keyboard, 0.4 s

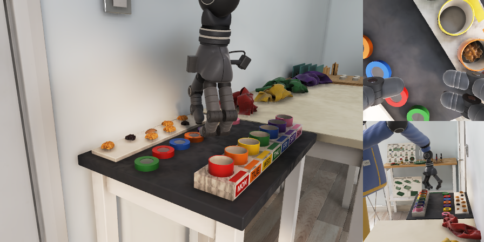R 51 193 610, -6 99 11, 29 12 -95, 48, tips 0 -37 161, 15 34 161, -15 34 161. Camera 274, 0 28 96, 100 -1 0

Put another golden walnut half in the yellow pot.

> a52 w52 k3 e16 x1 thumb 0 1 0 index 0 0 -2 middle 0 -1 -2
